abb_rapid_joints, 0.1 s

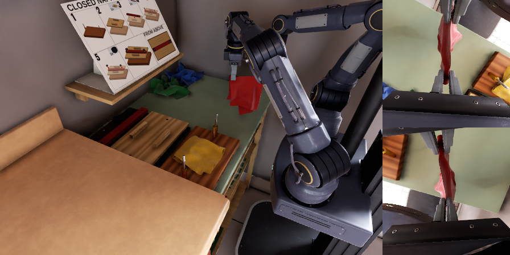R joints -105 37 -119 121 22 63 -45, 333 -205 197, 20 6 -98, 34 -94 1, 3. L joints -38 55 22 56 -28 88 -101, 439 -166 197, -3 -3 -100, -34 94 -2, 11. Torso joints 438. Base. Camera 161 797 680, 35 -71 -61, -89 -45 1
T_ROB_R: MoveAbsJ [-104.6,36.9,-118.7,121.1,21.8,62.8,-44.6], vmax, fine, tool0;
T_ROB_R: g_MoveTo 2.7;
T_ROB_L: MoveAbsJ [-37.6,55.2,22.0,56.1,-27.6,87.9,-101.5], vmax, fine, tool0;
T_ROB_L: g_MoveTo 11.2;
Set_torso [437.7];
Set_base [0.0,0.0,0.0];

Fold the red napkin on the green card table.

T_ROB_R: MoveAbsJ [-104.7,36.9,-118.7,121.2,21.8,62.7,-44.6], vmax, fine, tool0;
T_ROB_R: g_MoveTo 1.0;
T_ROB_L: MoveAbsJ [-37.7,55.4,22.0,55.9,-27.6,88.0,-101.5], vmax, fine, tool0;
T_ROB_L: g_MoveTo 6.0;
Set_base [-0.1,0.0,0.0];
